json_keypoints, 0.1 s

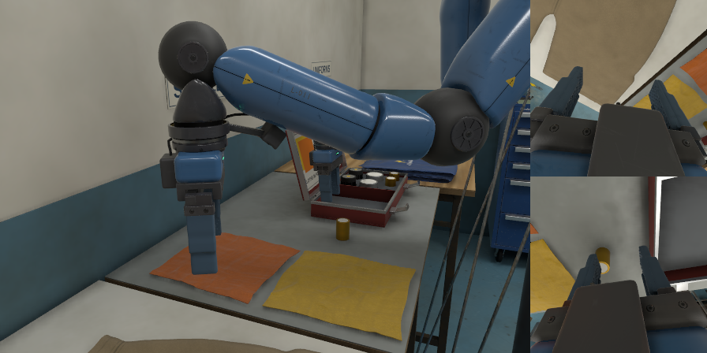R 327 -284 103, -7 3 -100, -50 -87 1, 55. L 600 260 233, 0 0 -100, 0 -100 0, 94. Base. Camera 550 738 457, -5 -96 -28, -100 6 -3
{"right": {"points": [335.6, -287.7, 222.5, 345.7, -251.7, 102.5, 308.2, -316.5, 103.2]}, "left": {"points": [600.1, 260.3, 353.2, 600.0, 203.4, 233.2, 600.0, 317.4, 233.2]}, "base": [0.0, 0.0, 0.000]}

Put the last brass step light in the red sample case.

{"right": {"points": [328.0, -252.2, 213.1, 337.5, -214.4, 93.6, 300.0, -279.2, 93.6]}, "left": {"points": [599.9, 260.4, 353.3, 599.8, 203.4, 233.3, 599.8, 317.4, 233.3]}, "base": [-0.1, 0.0, 0.000]}
